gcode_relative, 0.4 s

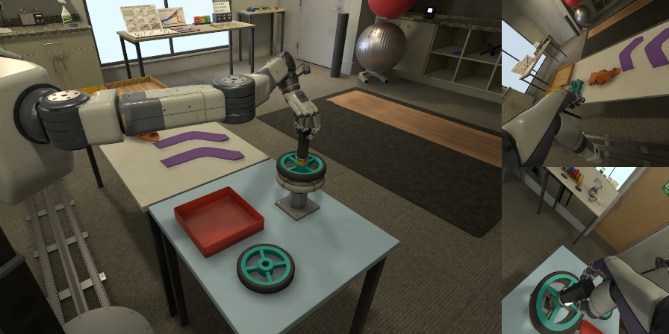R 594 -576 306, 0 -1 -100, -43 -90 0, 34, tips 15 21 124, 24 71 125, 6 70 125, -10 40 66, -22 39 59. L 405 478 396, 0 0 -100, -100 0 0, 96, tips 15 12 123, 21 -106 124, 4 -106 125, -13 -107 122, -28 -104 102. Base. Camera -328 -791 765, 77 34 -54, 40 -92 0

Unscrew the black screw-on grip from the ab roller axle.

T1 G91 G1 X0.1 Y-0.4 Z0.5 A-0.1 B-0.2 C15.1 S9.9
T1 M100 (thumb) 1.2 19.9 -4.0
T1 M100 (index) -1.1 -6.6 -1.5
T1 M100 (middle) 0.0 -7.2 -2.4
T1 M100 (ring) 0.0 0.0 -2.6
T1 M100 (little) 0.9 0.0 -2.1
